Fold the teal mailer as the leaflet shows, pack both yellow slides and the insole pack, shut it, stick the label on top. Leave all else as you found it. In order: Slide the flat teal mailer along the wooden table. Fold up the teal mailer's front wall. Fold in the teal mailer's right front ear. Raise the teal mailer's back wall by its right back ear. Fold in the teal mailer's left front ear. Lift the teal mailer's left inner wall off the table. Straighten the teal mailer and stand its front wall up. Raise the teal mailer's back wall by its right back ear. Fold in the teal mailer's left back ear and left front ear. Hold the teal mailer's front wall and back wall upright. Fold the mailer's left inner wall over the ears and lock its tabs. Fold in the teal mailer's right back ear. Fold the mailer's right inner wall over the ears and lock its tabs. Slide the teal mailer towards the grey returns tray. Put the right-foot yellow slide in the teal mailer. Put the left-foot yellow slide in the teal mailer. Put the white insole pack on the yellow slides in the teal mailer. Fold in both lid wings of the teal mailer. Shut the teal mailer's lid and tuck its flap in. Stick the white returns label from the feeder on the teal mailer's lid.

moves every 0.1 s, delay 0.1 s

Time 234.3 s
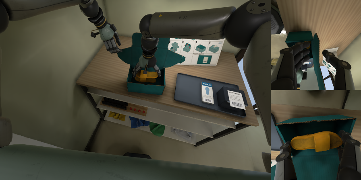C555 R515626376502599510401501512126t500420643i523571647m500581643r477570648e564529318 L472601403538591514514479597036t500528645i523474647m500474647r477474647e412524323 E506554

hold
hold
hold
R501499498
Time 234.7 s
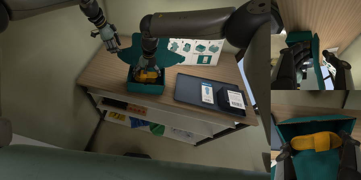C555 R514626376502599511401500512126t500421643i523571647m500581643r477570648e564529319 L472601403538591514514479597036t500528645i523474647m500474647r477474647e412524323 E506554

R502499498
hold
hold
hold
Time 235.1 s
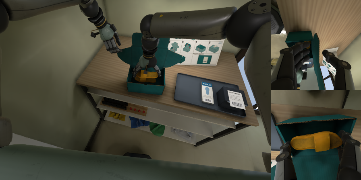C555 R515626376502599511401500512126t500421643i523571647m500580643r477570648e564529318 L472601403538591514514479597036t500528645i523474647m500474647r477474647e412524323 E506554

hold
R501516498498500500500
R501533497496500501500
R501541497495500501500
R501538498496501501500
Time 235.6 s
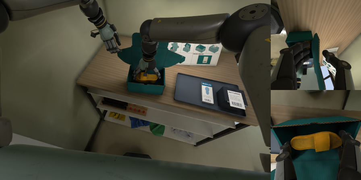C555 R515633376501600508401500512126t500421643i523571647m500580643r477570648e563534320 L472601403538591514514479597036t500528645i523474647m500474647r477474647e412524323 E506554

R500533497
R501528497500500500500e492517502
R501526497
R500524498
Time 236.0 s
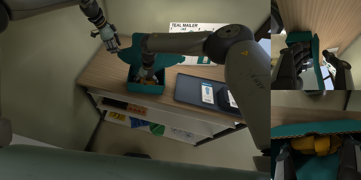C555 R515649375501600504401500513126t500421643i523571647m500580643r477570648e559544321 L472601403538591514514479597036t500528645i523474647m500474647r477474647e412524323 E506554

R501519499
R501513499
R501506499
Rt500506502i500498501
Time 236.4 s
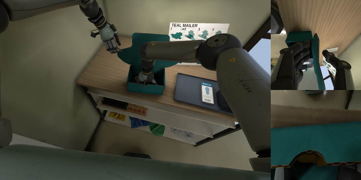C555 R515657375501600504401500513126t500421643i523572647m500580643r477570648e557550321 L472601403538591514514479597036t500528645i523474647m500474647r477474647e412524323 E506554

hold
Ri500496501m500495502
Rt500507503i500494502m500494503r500496501
R501501498t500514506i500490503m500490504r500492502
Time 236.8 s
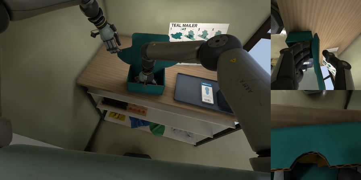C555 R515657376499600504401499513126t500422643i523572647m500580643r477570648e558550321 L472601403538591514514479597036t500528645i523474647m500474647r477474647e412524324 E506554

R501500498t500513505i500491503m500491504
Rt500504502i500498501m500497501r500498501
R502500498t500498499i500502500m500501500r500501500
Rm500501499r500502499
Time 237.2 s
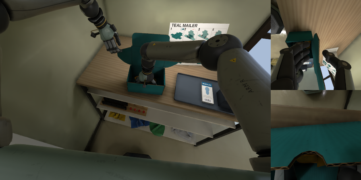C555 R515657375499600504401499513126t500423644i523571647m500581643r477570648e558550321 L472601403538591514514479597036t500528645i523474647m500474647r477474647e412524323 E506554

Rt500497499i500502499m500501499r500502499
Ri500502499m500501499r500502499
Rt500496498i500504498m500503498r500504498
Rt500494496i500511495m500506496r500510495
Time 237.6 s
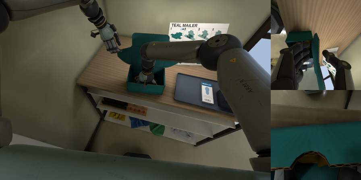C555 R515657375500600504401499513126t500420643i523573647m500582642r477572647e558550321 L472601403538591514514479597036t500528645i523474647m500474647r477474647e412524323 E506554

Rt500492494i500515491m500509493r500515491
Rt500491493i500519487m500511492r500515490
Rt500490493m500513492r500513491
Rt500492494i500508494r500509494
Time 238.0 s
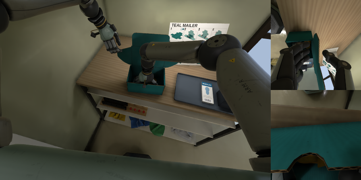C555 R515658375501600504401500513126t500412637i523588638m500592635r477586639e557550321 L472601403538591514514479597036t500528645i523474647m500474647r477474647e412524323 E506554

Ri500503498m500504497
Rm500499500
Rm500497501
Rm500497501
Rm500498501
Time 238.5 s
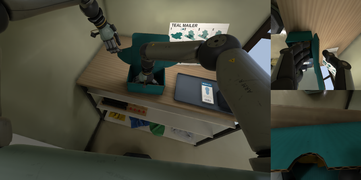C555 R515657375501600504401500513126t500406632i523593634m500595633r477593635e557550321 L472601403538591514514479597036t500528645i523474647m500474647r477474647e412524323 E506554

R501498498m500498501
hold
hold
R501497499
R501490499
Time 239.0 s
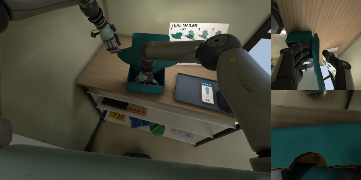C555 R515657375501600504401500513126t500406632i523593634m500593634r477593635e557550321 L472601403538591514514479597036t500528645i523474647m500474647r477474647e412524323 E506554

R501481499
R501468498
R501458498
R502451499503500500500
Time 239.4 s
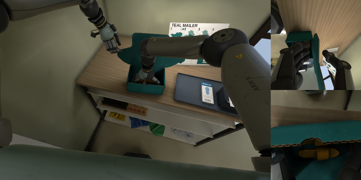C555 R515649375501600504401500513126t500406632i523593634m500593634r477593635e559545321 L472601403538591514514479597036t500528645i523474647m500474647r477474647e412524323 E506554

R505450498505500499500t500501501i500498502m500498502r500499500e511467495
R517461497504501499500t500505504i500494504m500494504r500496503e519471493
R531475495t500508506i500491506m500491506r500492505
R544487494500502500500t500511508i500489507m500489507r500490507
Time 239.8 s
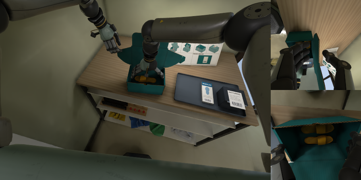C555 R518630375502600510401500513126t500407633i523592635m500592635r477592635e567531319 L472601403538591514514479597036t500528645i523474647m500474647r477474647e412524323 E506554

R552494494499502501500t500512508i500489508m500488508r500488508
R555498493498502501500t500512507i500489507m500489507r500489507
R555498492498502500500t500512505i500489505m500490505r500489505
R553499492499502500500t500511504i500489503m500489503r500488503e533496486
